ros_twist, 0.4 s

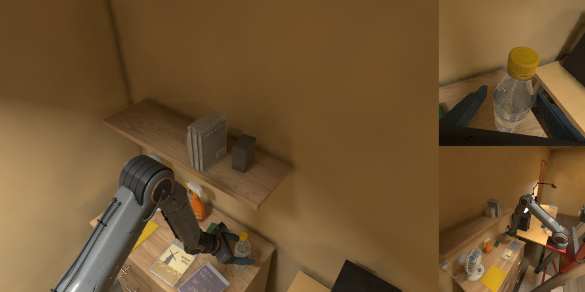R 656 -103 102, 65 -42 -64, -54 -84 0, 100. Camera 67 -434 1164, 62 49 -61, 62 -79 -1

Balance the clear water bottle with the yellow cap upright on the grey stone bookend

twist: {linear: {x: 0.000, y: 0.000, z: 0.000}, angular: {x: 0.00, y: 0.00, z: 0.00}}
gripper: {position: 0.048}
